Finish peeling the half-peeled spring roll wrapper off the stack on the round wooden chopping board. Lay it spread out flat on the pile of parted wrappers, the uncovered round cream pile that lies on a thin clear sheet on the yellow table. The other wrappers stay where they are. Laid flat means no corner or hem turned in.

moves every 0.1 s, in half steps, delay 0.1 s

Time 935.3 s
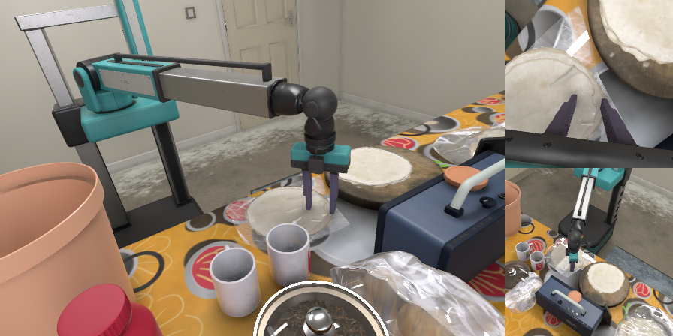C530 R533619400500600500591500458048e513548416

hold
hold
R501502502499488498484
R499496504500478500468
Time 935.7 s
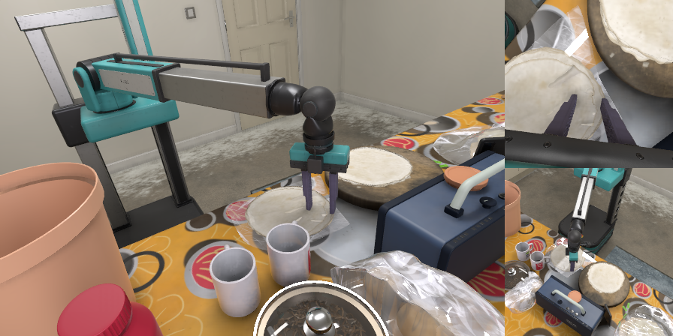C530 R533619401501600499591499458048e512548416

R500494506500472500500
R500492506500472500500
R498494507501472502500
R497496505501474502500
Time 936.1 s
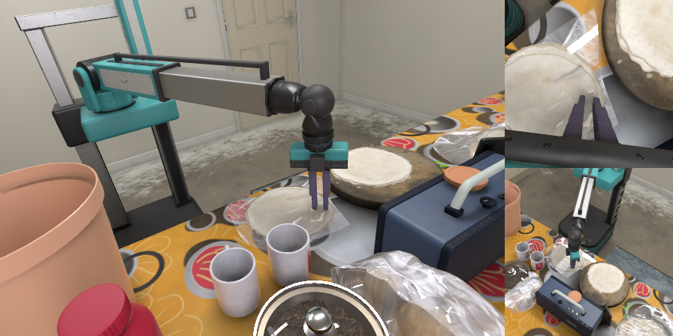C530 R532618401501600499596499472016e512547417

R499500502
R501500502500494500500
hold
R500500500
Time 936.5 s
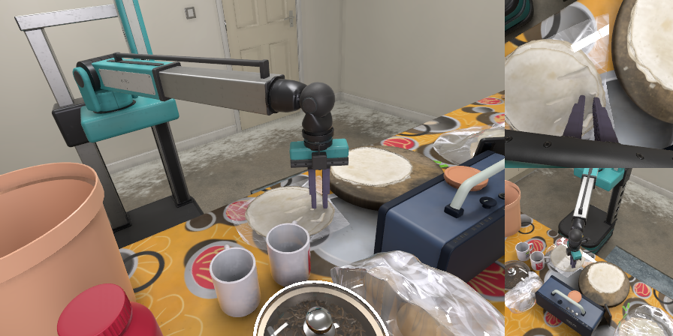C530 R532617402500600500599499486016e512546417

hold
hold
R498504501
R496508501
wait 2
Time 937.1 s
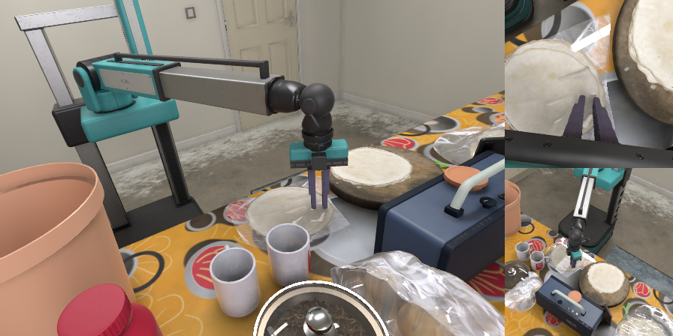C530 R532618402500600500599500487016e512547418

hold
hold
R500506500
R500512500
R500514500
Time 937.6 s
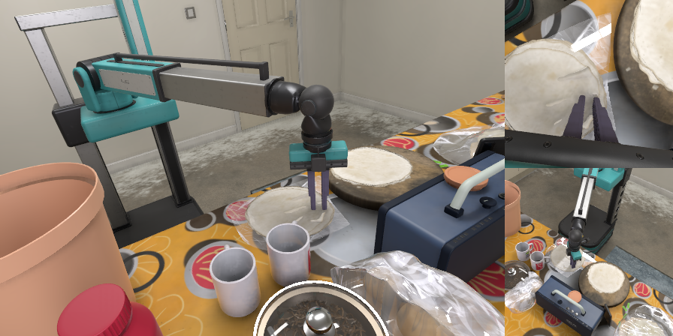C530 R532619402500600500599499487016e511547418

R500518500
R500522500
R500526500
R500530500
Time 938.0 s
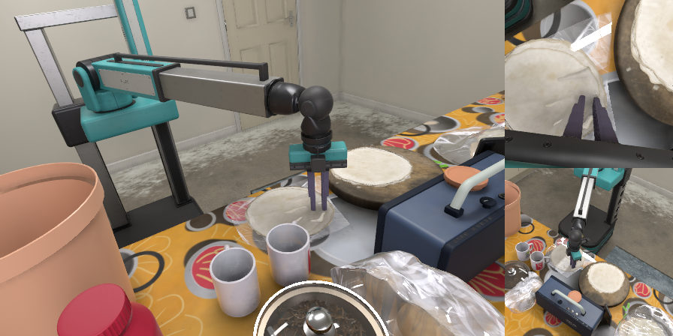C530 R532619402501600499599499487016e511548418

hold
R500532500
R500532500501500502504
R502534499
R504534499502500501508
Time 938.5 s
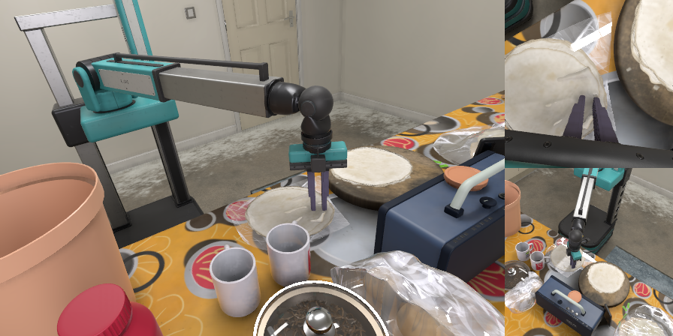C530 R532619402501600499599499487016e512548418

R506534498
R506532498500500500507
R508534498500500500500
R508534498500500500506
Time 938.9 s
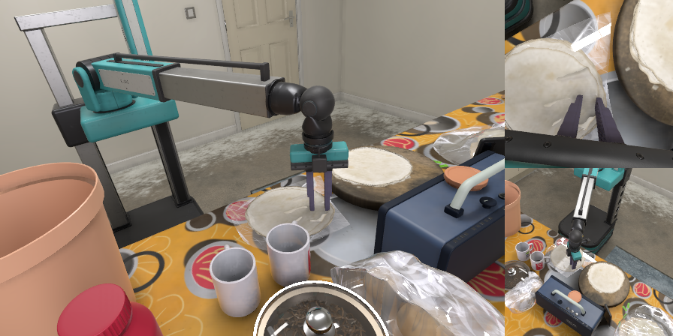C530 R532619402501600499599499487026e512549417

R510534497
R506534498
hold
hold
hold
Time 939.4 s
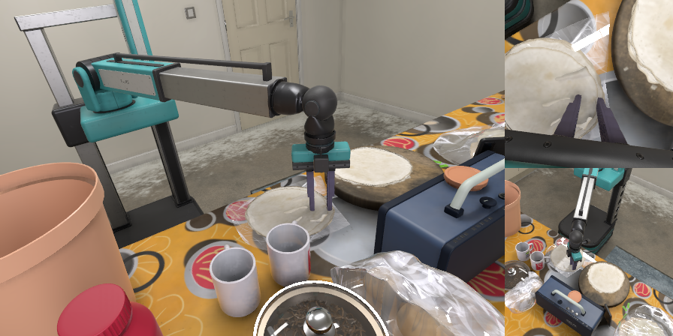C530 R533619402500600499599500487031e514549417

R506534498
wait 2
R506502498
R506496498
R504484499
R500468500499500498528
R500456500
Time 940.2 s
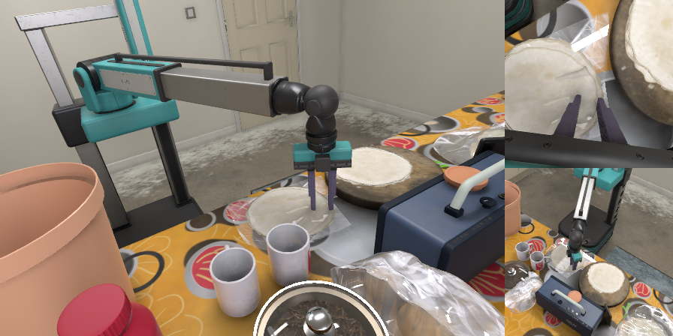C530 R534618402500600500599500487032e514547417

R500454500500500500540
R500456500500500500540
R500466500500500500527
R500482500
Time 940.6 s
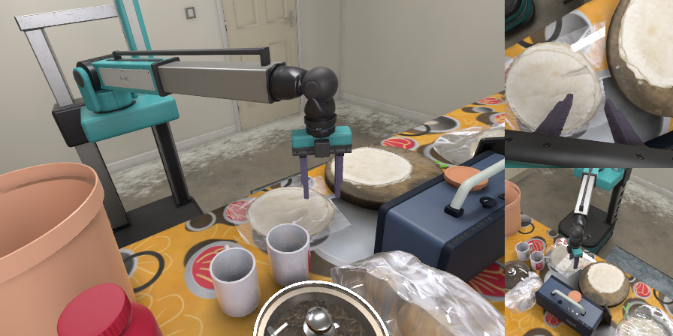C530 R533608402500600499599500487072e513539417

hold
hold
hold
hold
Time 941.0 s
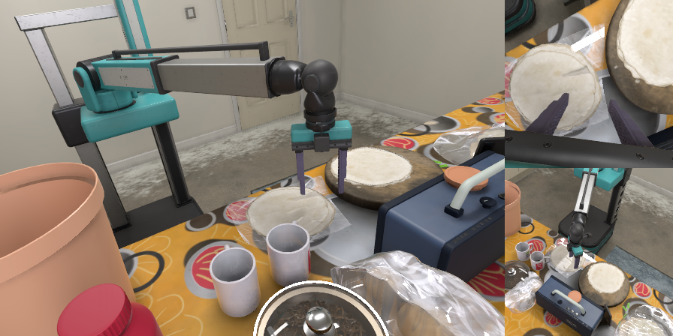C530 R533606402500600499599499487080e513536417

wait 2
R500514500501500502460
R501528502501498502460
R502542501501496502460
R501548502
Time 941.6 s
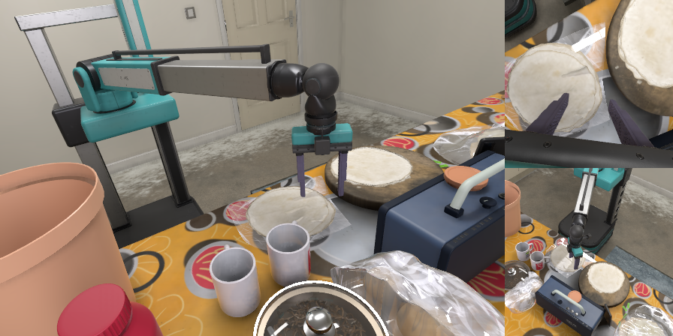C530 R534609402500600500599500487080e514539417

R500544500501498502500
R500530500501500502460
R500516500500500500476
hold
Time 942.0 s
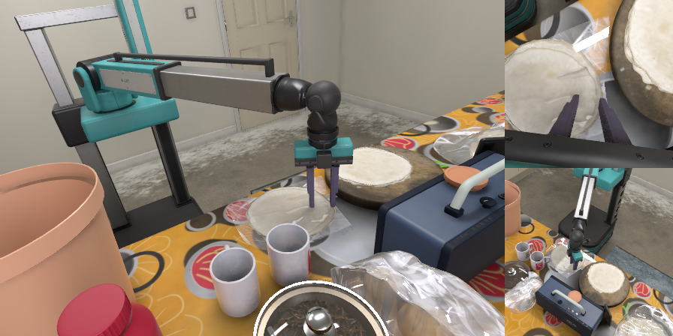C530 R534617402498600500599502489040e515546417

hold
hold
hold
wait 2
R500504500
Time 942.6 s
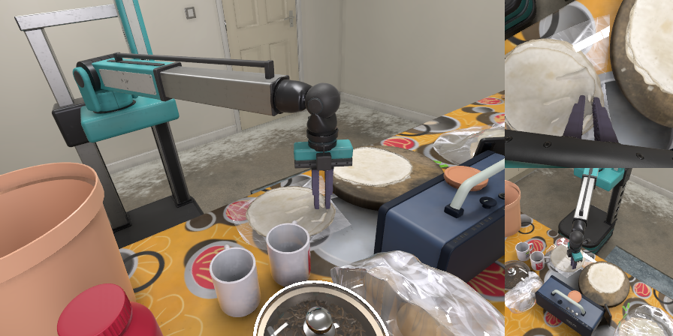C530 R534618402499600500599501489016e515547417

R500508500
R500514500
R500514500
R500518500
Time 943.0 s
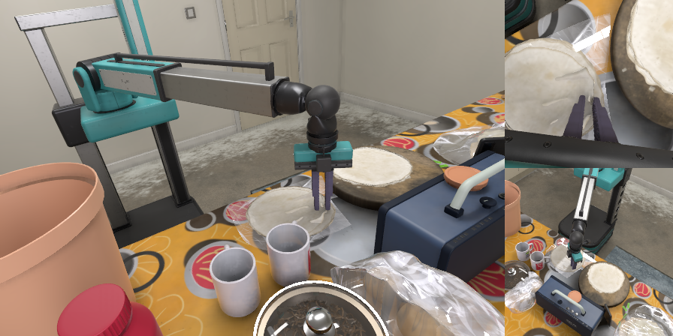C530 R534619402499600500599501489016e515548417

R500524500
R500528500
R500530500
R502532499502500501504
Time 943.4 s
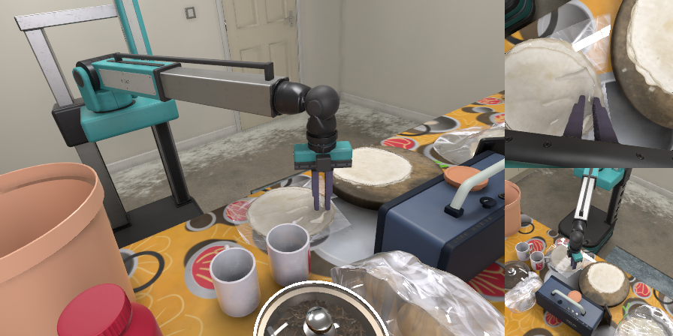C530 R534619402499600500599501489016e515548417

hold
R504534499502500501507
R506534498
R506534500500500500508
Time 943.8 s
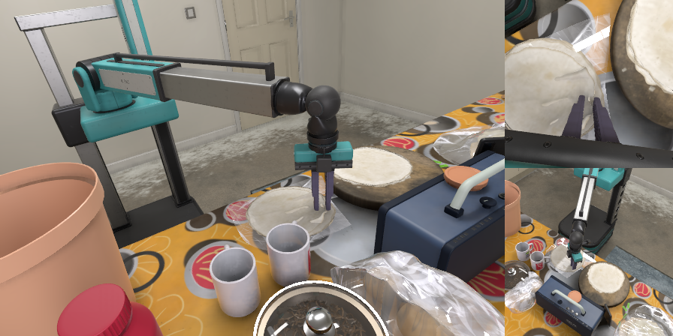C530 R534619402499600500599501489021e515549417

R506534500
R506534498500500500505
hold
R504534499
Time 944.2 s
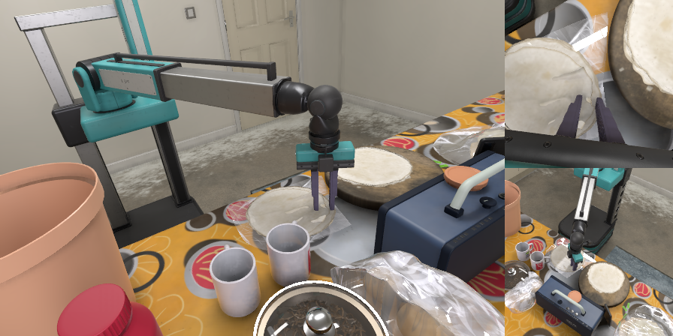C530 R535619402499600499599501488027e516549417

hold
R504534499502500499500
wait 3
R504502499
R504498499
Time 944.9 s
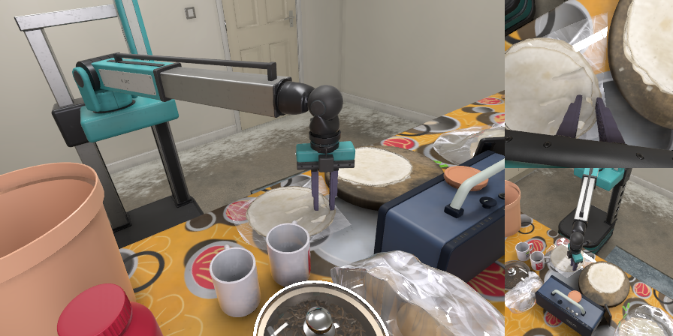C530 R535619402498600500599501488027e516549417

R502486499
R498470501500500500531
R500456500
R500452500500500500540
